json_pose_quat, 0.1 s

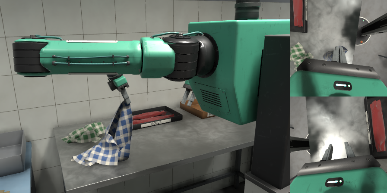R 486 -112 175, -1 48 -88, 100 -2 -2, 40. L 443 250 259, -4 -36 -93, -99 15 -1, 2. Base. Camera -506 677 567, 85 -46 -27, -48 -87 -3
{"right": {"position": [0.486, -0.112, 0.175], "rotation": [0.182, -0.692, -0.678, -0.170], "gripper": 0.040}, "left": {"position": [0.443, 0.250, 0.259], "rotation": [0.138, 0.642, -0.744, 0.125], "gripper": 0.002}, "base": [0.000, 0.000, 0.000]}

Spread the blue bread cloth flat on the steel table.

{"right": {"position": [0.483, -0.110, 0.181], "rotation": [0.217, -0.680, -0.671, -0.199]}, "left": {"position": [0.448, 0.245, 0.296], "rotation": [0.168, 0.642, -0.732, 0.154], "gripper": 0.004}}
